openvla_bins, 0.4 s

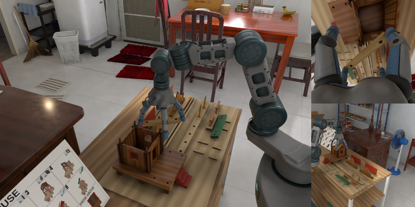R 25 68 1024, 2 82 57, -14 -56 81, 160, tips 0 -94 157, 88 0 159, 0 93 157, -88 0 159. Base. Camera 870, -2 -82 -57

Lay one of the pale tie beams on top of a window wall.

69 144 74 129 192 172 255 128 128 128 128 128 128 128 128 128 128 128 128 128 128 128
